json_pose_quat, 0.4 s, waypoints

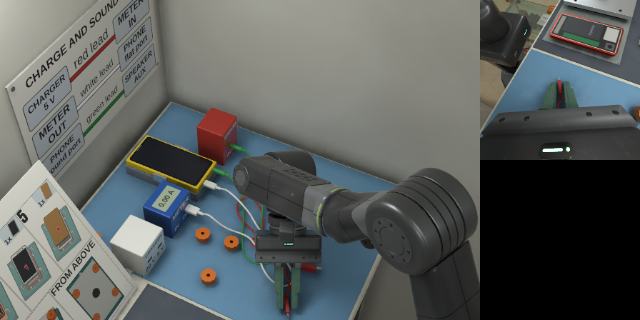R 435 -218 18, -20 62 -76, 95 31 0, 14. Camera 321 405 1089, 20 -63 -75, -95 -31 0
{"arm": {"position": [0.435, -0.218, 0.018], "rotation": [0.280, -0.551, -0.759, -0.206], "gripper": 0.014}}

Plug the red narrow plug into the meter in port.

{"arm": {"position": [0.427, -0.221, 0.041], "rotation": [0.252, -0.536, -0.768, -0.243]}}
